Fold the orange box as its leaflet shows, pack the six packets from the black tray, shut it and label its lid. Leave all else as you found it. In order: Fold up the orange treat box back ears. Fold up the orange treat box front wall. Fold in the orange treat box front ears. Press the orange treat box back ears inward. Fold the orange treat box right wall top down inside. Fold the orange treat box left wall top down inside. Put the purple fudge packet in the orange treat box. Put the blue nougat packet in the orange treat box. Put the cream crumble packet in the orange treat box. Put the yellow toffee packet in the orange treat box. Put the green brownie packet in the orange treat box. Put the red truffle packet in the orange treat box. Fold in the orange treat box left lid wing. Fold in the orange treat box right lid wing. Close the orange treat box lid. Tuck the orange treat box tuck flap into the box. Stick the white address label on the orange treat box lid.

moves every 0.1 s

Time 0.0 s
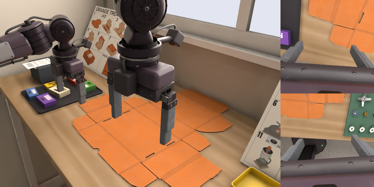C528 R499570350500600500574500433110e491453291 L444598432500600500574500433110e368562386

R498499500 L499499500
R499497500 L499497500
R499490499e501492503 L498490500e501490501
R499482499e501482503 L498482500e501481501
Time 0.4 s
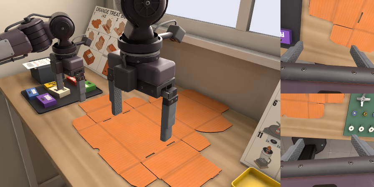C528 R499568350499600500574500433110e491452291 L444596432500600500574500433110e368561386

R498476500e500478502 L498476500e502477501
R498499500e501499504 L498499500e501497502
Re501510503 Le502508502
hold
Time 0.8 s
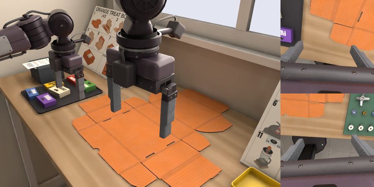C528 R499566350500600500574500433110e491449291 L444594432500600500574500433110e368558386

hold
hold
hold
B503500499
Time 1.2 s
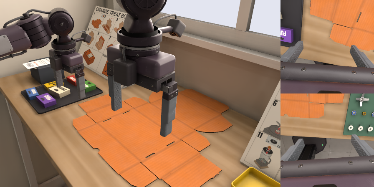C528 R499566350500600500574500433110e491449291 L444593432500600500574500433110e368558386

B510499495
B520498489
B529498485
B537497481
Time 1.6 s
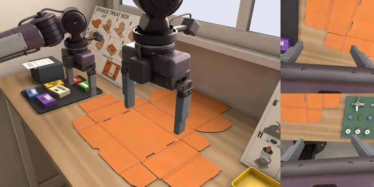C528 R505565351500600500572500431110e496449294 L452593435500600500572500431110e376558392

R500500501 B542496479
B544496477
B544496477
B542496478
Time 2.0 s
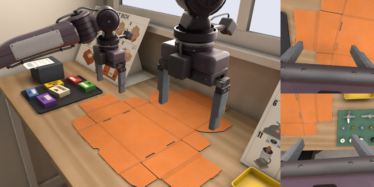C528 R524566356499600500567500426110e507449298 L477594444500600500567500426110e395558405

B539496480
B532497483
B524498488
B515499492
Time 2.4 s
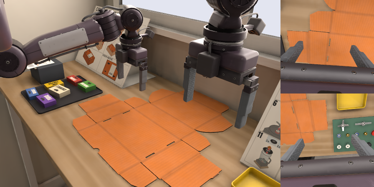C528 R535566358499600500563500422110e516449300 L493594448500600500563500423110e409558413

hold
hold
hold
hold
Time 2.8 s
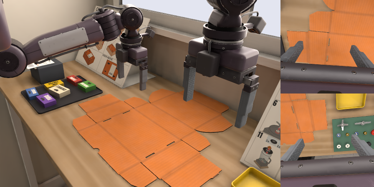C528 R534565357500600500563500422110e517449300 L492593447500600500563500422110e410558414

hold
hold
hold
hold
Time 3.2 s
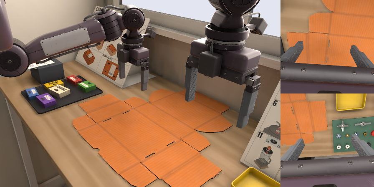C528 R535566358499600500563500422110e517449301 L493594448500600500563500422110e411558414

hold
hold
hold
R501499500
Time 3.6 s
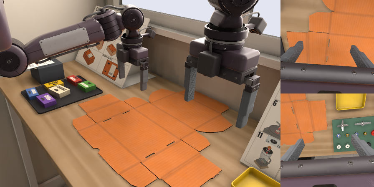C528 R535566357500600500563500422110e517449301 L493593447500600500563500422110e411558414

R504498497500502499500
R509496493501504497500
R514494490502505496500
R518494486502506496500
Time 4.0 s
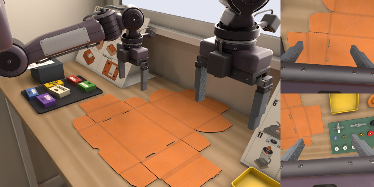C528 R540564354504600502558499418110e516450297 L493593447500600500563500422110e411558414

R520494482503507495500
R523494479503509495500e492503480
R524494477503511495500
R523495475504511494500
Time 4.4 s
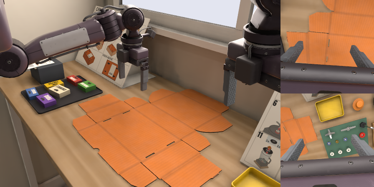C528 R551562345512599506545500411110e513452287 L493594447500600500563500422110e411558414

R521498472504511494500
R519502472504512495500
R516506473504512496500e492522474
R512511477505511497500e493527475
